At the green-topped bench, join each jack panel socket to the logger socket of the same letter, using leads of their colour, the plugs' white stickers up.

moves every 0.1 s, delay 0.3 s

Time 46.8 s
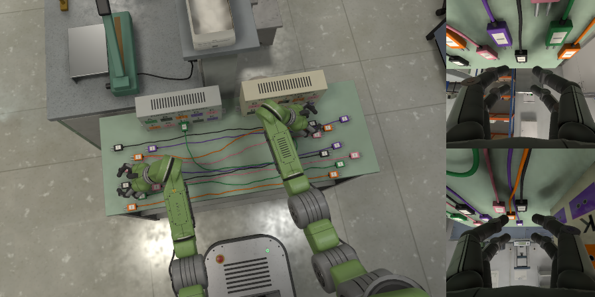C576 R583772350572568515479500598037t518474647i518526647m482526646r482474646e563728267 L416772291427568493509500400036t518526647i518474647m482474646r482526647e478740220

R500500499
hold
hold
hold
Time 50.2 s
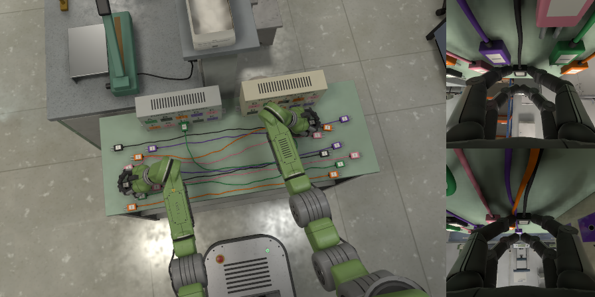C576 R586780351571568516478500597022t518486647i518524647m482507647r482490647e564730267 L414780291427568492511500401022t518517647i518480647m482492647r482506647e478741221

Rr500507499 Lt500476488
Ri500497499m500495497r500504498
Rt500511496i500484495m500482491r500517492
Rt500520491i500471488m500469481r500529482
Rt500522489i500468486m500466478r500533479
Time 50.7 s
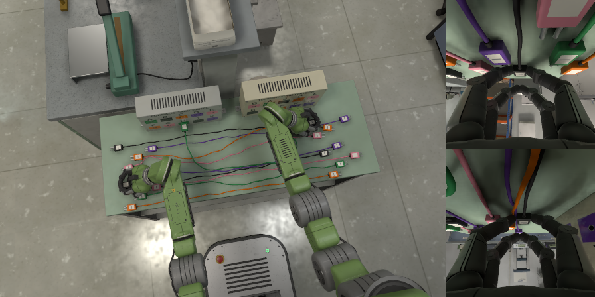C576 R586780351571568516478500597023t518486647i518524647m482505649r482492648e564730267 L414780291427568492511500401017t518515646i518482646m482494646r482503646e478741221

Rt500523488i500466484m500464475r500535477
R501499499t501523487i500464482m500463473r500536475 L500499499
R500494498 L500495499t500479490i500532484m500528482r500471481
R500488497500499500500 L501489499500501500500t500485494i500523490m500520489r500479488
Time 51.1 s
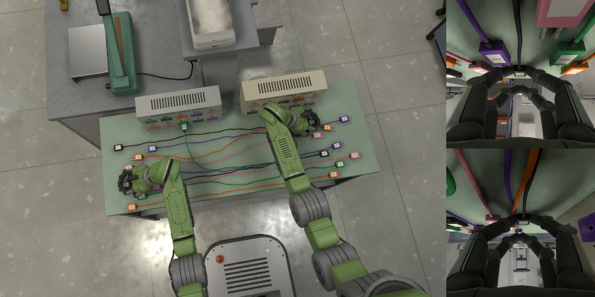C576 R586780351571568516478500597017t518488646i518522646m482503648r482493647e564730267 L414780291427568492511500401017t518515646i518482646m482494646r482503646e478741221

R496481496500495500500 L505482502501504501500t500489496i500517494m500514493r500485492
R492476495500490500500 L510477504500508501500
R488476493500485500500 L516476508500513500500
R484478492500482500500 L522478513500516500500
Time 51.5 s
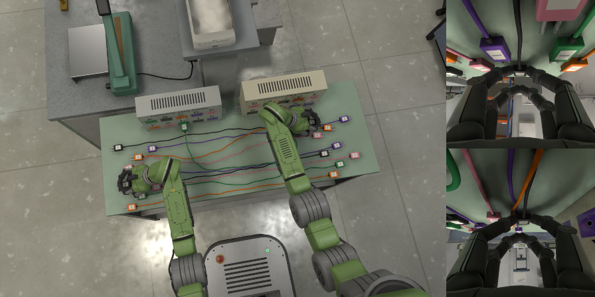C576 R586778351571568517477500597017t519489646i518522646m482503647r482493647e564730266 L414778291427568492510500401017t518515646i518482646m482494646r482504646e478741221

R479485493500481500500 L528483518500518500500
R475491494500481500500 L533489521500519500500
R473496495500481500500 L535496522500519500500
R474498495501481500500 L535499523500518500500
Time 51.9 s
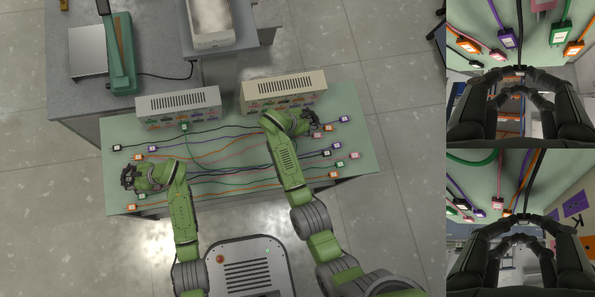C576 R580768349566568531457500590017t519489646i518522646m482503647r482493647e565733257 L420768295427568505493500400018t518516647i518481647m482493646r482504646e480740217

R475500495501480500500 L535500523500518500500t500487495i500519493m500517492r500483491
R475500495500480500500 L535499523501519499500
R477499495500481500500 L535499523501519499500
R478500495500481500500 L535499522500519500500t500484493i500522490m500520489r500480488
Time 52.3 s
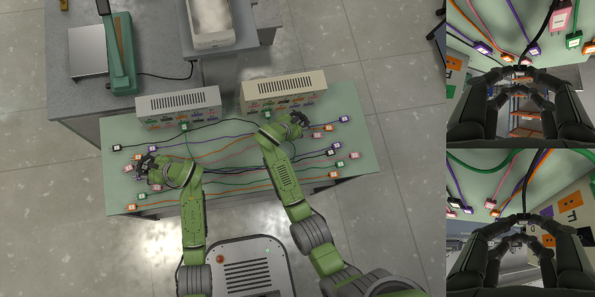C576 R569766347554568549433500575017t519489646i518522646m482503647r482493647e566737247 L435766306431568525465500406018t518516647i518482647m482493646r482504646e483740215

R478500495500480500500 L535499523500519500500t500486494i500520492m500518491r500481490
R477500496500480500500 L535499523500519500500t500485493i500522490m500520489r500480488
R476500495500481500500 L535500522500519500500t500482492i500526489m500523487r500476486
R475500495500481500500 L535500520500519499500t500480490i500529486m500527484r500473483
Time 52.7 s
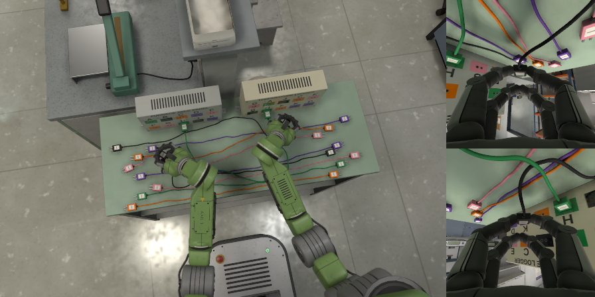C576 R558766346538568562415500552017t519489646i518522646m482503647r482493647e568740239 L450766317441568543441500419018t518515647i518482646m482493646r482504646e484741214

R473499496500480501500 L533499519501519499500t500478489i500532484m500529482r500471481
R472499498500480501500e502506496 L531500517501519499500t500476487i500535481m500532479r500468478e501500501
R473501500500481500500e500504500 L526502515500519500500e500501502
R475504502501481500500e501503501 L520505513500519500500t500476488e500500502
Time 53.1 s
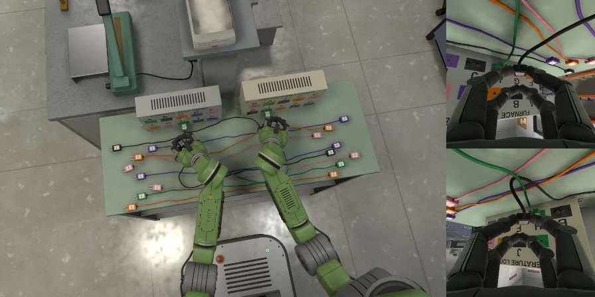C576 R547766344518568571403501525017t519489646i518522646m482503647r482493647e570742234 L466766327455568558421499439017t518515646i518482646m482493646r482503646e486741216

R482508505501483500500e501501500 L513508511500518499500e497503500
R490511506500487500500e502503503 L507511508500517499500e498502500
R496510504500493501500 L502509505501513500500
R499506502500497501500 L500505502501508500500t500479490i500532484m500529482r500471481
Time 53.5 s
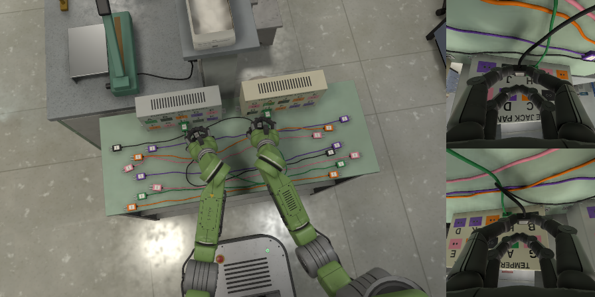C576 R534767344497568573400500496017t519489646i518522646m482503647r482493647e571744233 L478767335473568568407500464017t518515646i518482646m482494646r482503646e486741217

R500503500 L500502500t500480490i500530485m500527483r500473482
Lt500487494i500521491m500519490r500481489
Lt500490496i500517493m500515493r500485492
Lt500489496
